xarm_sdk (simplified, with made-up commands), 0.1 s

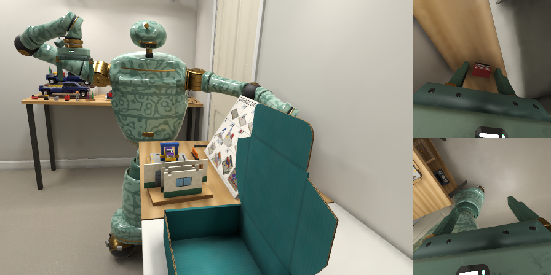R 340 -268 296, 0 0 -100, 0 -100 0, 110. L 569 552 22, 1 0 -100, -43 -91 0, 58. Base. Camera 1485 169 410, -95 10 -29, 8 99 6
right.set_servo_cartesian([339.8, -267.9, 295.9, -180.0, 0.1, 0.0])
right.set_gripper_position(850)
left.set_servo_cartesian([569.1, 551.9, 22.3, -179.8, -0.6, -25.2])
left.set_gripper_position(451)
base.move(0.0, 0.0, 0.0)

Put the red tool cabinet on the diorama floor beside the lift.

right.set_servo_cartesian([339.8, -268.2, 295.8, -180.0, 0.0, 0.0])
left.set_servo_cartesian([568.7, 551.9, 22.9, -179.8, -0.7, -25.1])
left.set_gripper_position(235)
base.move(-0.1, -0.1, 0.0)
